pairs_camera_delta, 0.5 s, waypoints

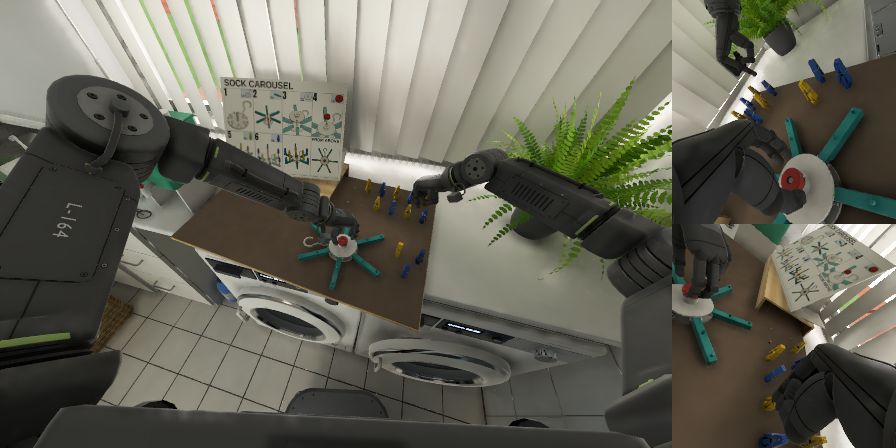R 240 -55 648, 0 65 76, -68 -55 48, 0, tips 18 37 68, 14 40 105, 6 37 62, -9 34 56, -19 33 50. L 23 41 630, 0 66 75, -87 38 -33, 36, tips 13 -15 104, 20 -63 105, 6 -64 105, -8 -34 55, -18 -32 50. Base. Head 2 49. Camera 580, 0 -65 -76

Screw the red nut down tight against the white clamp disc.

R: position x=-1 y=+0 z=+0 thumb thumb_x=+0 thumb_y=+0 thumb_z=-1 index index_x=+0 index_y=+0 index_z=+0 middle middle_x=-1 middle_y=+0 middle_z=+0 ring ring_x=+0 ring_y=+0 ring_z=+0 little little_x=+0 little_y=+0 little_z=+0 | L: position x=-1 y=-5 z=-4 rotation rx=+0.4 ry=-26.6 rz=-30.8 grip=+1 thumb thumb_x=-1 thumb_y=+1 thumb_z=+0 index index_x=+0 index_y=+0 index_z=+0 middle middle_x=+0 middle_y=-1 middle_z=+0 ring ring_x=+0 ring_y=+0 ring_z=+0 little little_x=+0 little_y=+0 little_z=+0 | base forward=+0 left=+0 turn_left=+0.0
